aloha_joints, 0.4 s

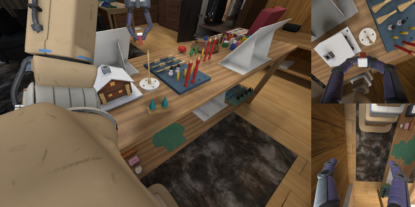R joints 143 19 -108 99 -83 45 75, 366 -178 211, 0 0 -100, 0 100 0, 126, tips 0 -74 146, 0 74 147. L joints 157 26 130 55 71 84 -10, 356 571 275, 0 0 -100, 89 -45 0, 10, tips 0 13 145, 0 -13 146. Torso joints 347. Base. Head 55 45. Camera 85 68 443, 40 58 -71, 82 -57 0
[2.740, 0.459, 2.266, 0.961, 1.246, 1.459, -0.179, 0.08, 0.000, 0.013, 0.145, 0.000, -0.013, 0.146, 2.504, 0.324, -1.881, 1.722, -1.455, 0.789, 1.316, 1.00, 0.000, -0.074, 0.146, 0.000, 0.074, 0.147, 0.347, 0.000, 0.000, 0.000, 0.961, 0.786]

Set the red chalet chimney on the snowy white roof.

[2.738, 0.461, 2.272, 0.957, 1.241, 1.462, -0.180, 0.00, 0.000, -0.005, 0.136, 0.000, 0.014, 0.132, 2.502, 0.322, -1.883, 1.717, -1.455, 0.789, 1.313, 1.00, 0.000, -0.074, 0.146, 0.000, 0.074, 0.147, 0.347, -0.043, -0.003, 0.000, 0.960, 0.786]
